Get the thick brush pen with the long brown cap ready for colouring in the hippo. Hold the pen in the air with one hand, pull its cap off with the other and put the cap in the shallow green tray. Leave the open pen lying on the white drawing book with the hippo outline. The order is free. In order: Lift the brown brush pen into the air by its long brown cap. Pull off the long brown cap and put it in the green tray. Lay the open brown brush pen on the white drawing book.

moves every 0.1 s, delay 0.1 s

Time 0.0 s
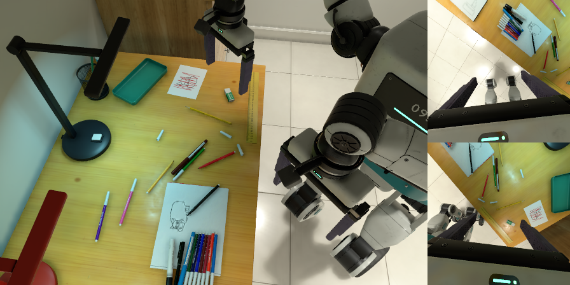C557 R512660409500600500439500579128e556587469 L547648311500600500439500579128e612593276

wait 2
R497503500
R494506499499498501500e494510504
R490510498498497502500e491518508
R486514497497497503500e488523509
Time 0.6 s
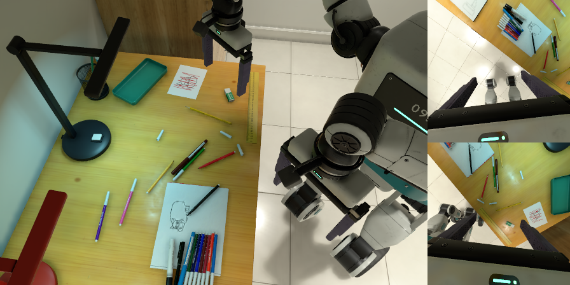C557 R510662409499600499437500578128e555589470 L547648311500600500439500579128e612593276

R483518496497496504500e485528508
R480521493496495504500e483534508
R479524490495495505500e482541507
R478527487495495506500e482545505
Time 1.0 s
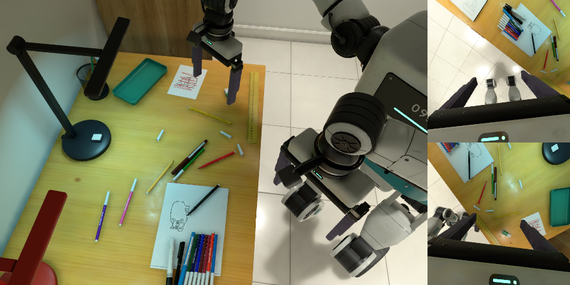C557 R502671406494600493432501574128e549602473 L547648311500600500439500579128e612593276

R478528484494495506500e483548502
R478528480494496507500e485550500
R480528477494497507500e486550495
R482527474494497507500e488549492
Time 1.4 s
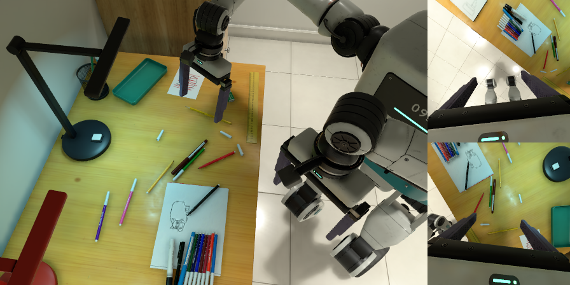C557 R492683399485598483427501569128e541623475 L547648311500600500439500579128e612593276

R484525474494497506500e490547488
R486521473494498506500e493543487
R489519474494498506500e496538487
R492516476495499505500e498533487
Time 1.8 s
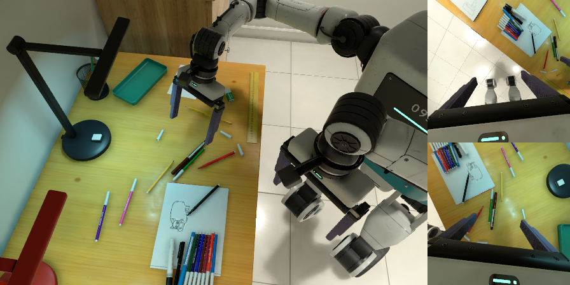C557 R486694387478594474425500566128e536644470 L547648311500600500439500579128e612593276

R494513479496499504500e499528488
R495509483497500503500e499522489
R497506488498500502500e499514492
R498503494e500508496
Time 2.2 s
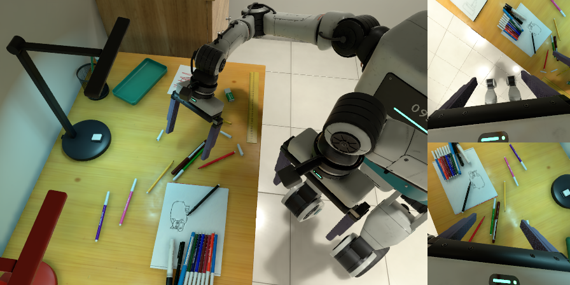C557 R483699379473591469424500565128e535657464 L547648311500600500439500579128e612593276

R500501498499500501500e501504499
R500500500
hold
hold
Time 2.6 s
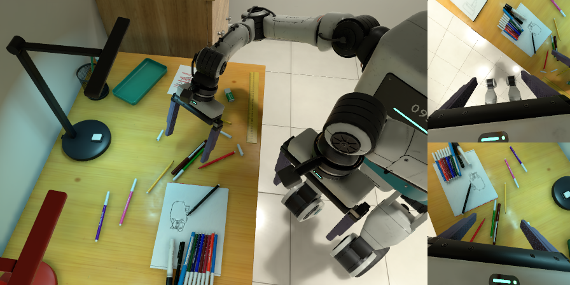C557 R483699378472591468424500565128e536659463 L547648311500600500439500579128e612593276

R498505497500500500460
R495510494500500500460
R494511493500500500460
R495511494500500500460
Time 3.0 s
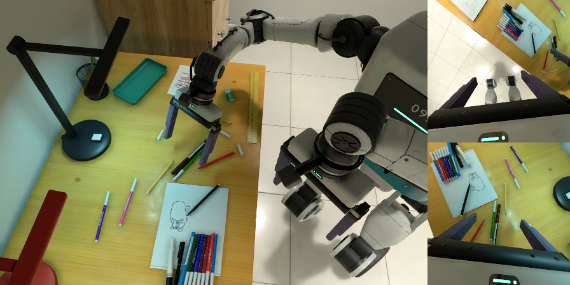C557 R481703376472591468424500565105e535662461 L547648311500600500439500579128e612593276

R495511494500500500460
R495512495500500500460
R496511496500500500460
R497511497500500500462
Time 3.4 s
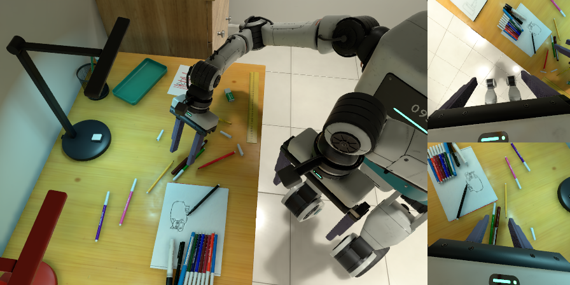C557 R479707374473591468424500565045e535664458 L547648311500600500439500579128e612593276

R499511499
R500510500
R500508501
R499506501
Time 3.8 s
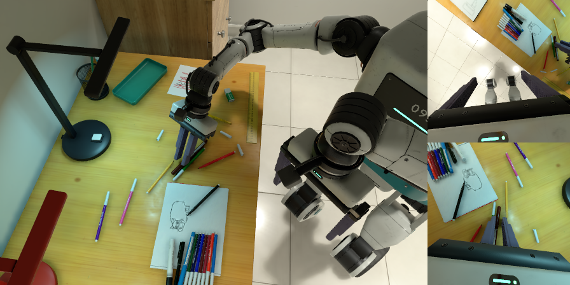C557 R479712373473591468424500565018e535666458 L547648311500600500439500579128e612593276

R496503502
R495501503
R497501503
R498503502
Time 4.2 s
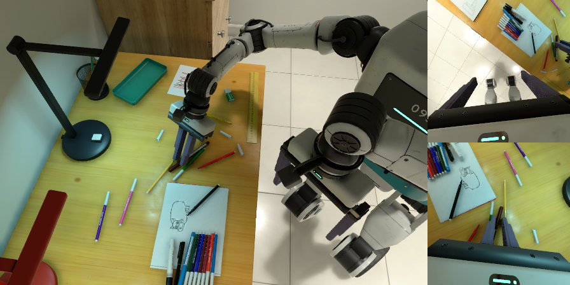C557 R477713374473591468424500565018e536666458 L547648311500600500439500579128e612593276

R499505501
R500505500
hold
R500501500
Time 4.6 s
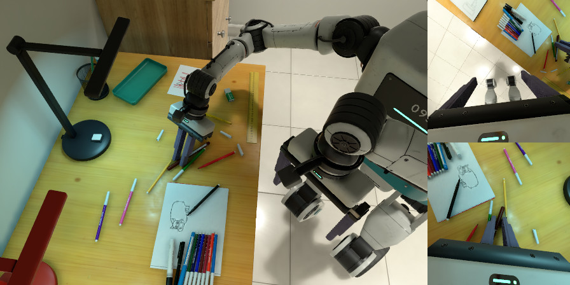C557 R477715375473591468424500565018e536667458 L547648311500600500439500579128e612593276

R500500500500500500482
hold
hold
R500500500
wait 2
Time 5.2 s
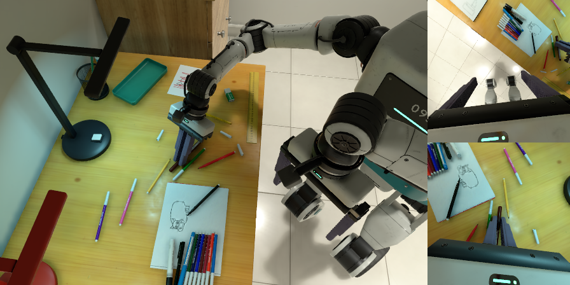C557 R477715374473591468424500565011e536667458 L547648311500600500439500579128e612593276

hold
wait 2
R500494500 L494506505502501503460
R500488499499501500500 L486512511504502507460
R501482494498504499500 L479519516507503512460
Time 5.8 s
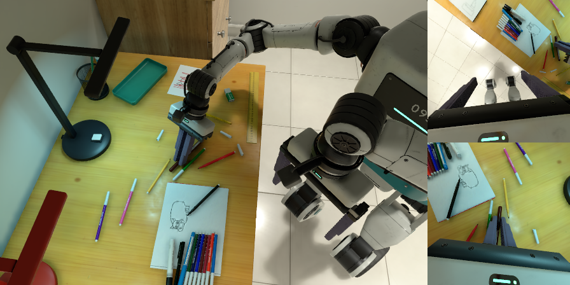C557 R477713374473591468424500565011e536666458 L545650313497600502440496580128e612595275

R502479489496508497500 L473524521509504516500
R503478481493512496500 L468527524511505518500
R504478477491516495500 L465528527512506519460
R504479474490519495500 L465529528512506520460
